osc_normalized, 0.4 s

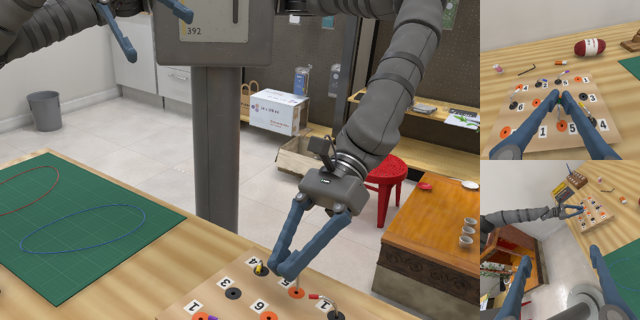R 417 -84 372, 39 70 -60, 60 -69 -41, 124. L 757 127 114, 61 -58 -54, -77 -59 -25, 5. Camera 1211 54 516, -89 2 -45, 1 100 2

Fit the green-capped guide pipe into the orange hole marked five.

[0.000, 0.000, 0.000, 0.000, 0.000, 0.000, -1.00, -0.008, 0.003, -0.011, 0.000, 0.000, 0.000, 0.99]
